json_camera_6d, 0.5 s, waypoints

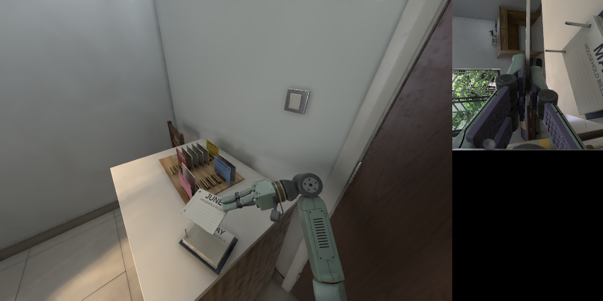R 7 172 477, -96 28 8, 27 74 62, 3. Base. Camera 552, 0 -87 -50
{"arm": {"position": [0.007, 0.172, 0.477], "rotation": [-0.112, -0.612, 0.783, 0.273, 0.738, 0.616], "gripper": 0.003}, "base": [0.000, 0.000, 0.000]}

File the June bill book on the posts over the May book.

{"arm": {"position": [0.016, 0.236, 0.488], "rotation": [-0.151, -0.437, 0.887, 0.096, 0.886, 0.453], "gripper": 0.000}, "base": [0.000, 0.000, 0.000]}
